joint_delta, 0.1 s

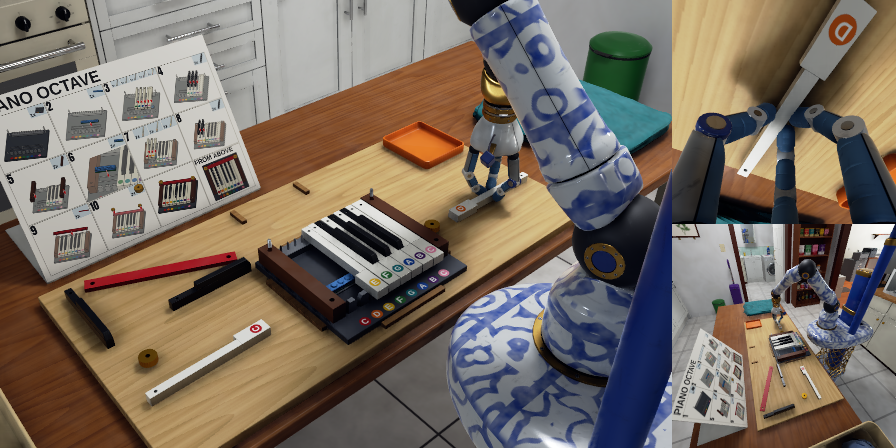R joints -10 39 -53 115 43 48 -66, 415 -216 37, 0 0 -100, 100 -1 0, 12, tips 0 -17 147, 10 8 145, -10 8 145. Torso joints 477. Base. Camera -248 689 765, 62 -51 -59, -64 -76 -2

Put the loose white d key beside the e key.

R493491492499490507506488t500508496i495495497m504495497 B500500500
